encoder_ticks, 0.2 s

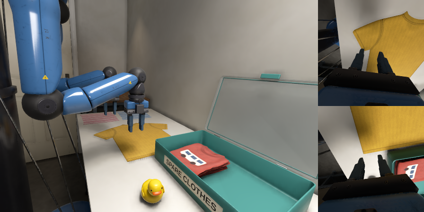R joints -13 -9 121 0 -111 103, 361 -148 921, 0 0 -100, 100 0 0, 40. L joints -20 -16 127 0 -111 -70, 311 133 921, 0 -1 -100, 100 0 0, 40. Torso joints 763. Base. Camera 128 -730 1169, 50 84 -22, 87 -50 6
1898,1941,3422,2047,783,3221,40,1817,1865,3489,2050,789,1254,40,763,0,0,2048

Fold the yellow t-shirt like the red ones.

1908,1935,3427,2050,786,3212,40,1803,1865,3491,2046,786,1267,40,763,7,19,2058
